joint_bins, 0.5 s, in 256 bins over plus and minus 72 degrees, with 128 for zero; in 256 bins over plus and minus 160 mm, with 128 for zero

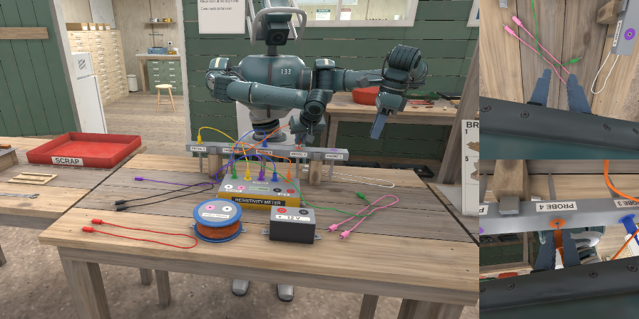R joints 94 -15 -96 65 -50 102 66, 302 126 165, -58 -15 -80, 26 -97 0, 12. L joints 109 60 -92 89 -71 101 -68, 468 327 258, -4 -17 -98, -99 17 1, 26. Torso joints 417. Base. Camera 1358 61 539, -91 -13 -40, -15 99 0

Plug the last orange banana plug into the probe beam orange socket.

126 128 126 128 126 126 127 0 128 128 128 128 128 128 128 60 128 128 128 128
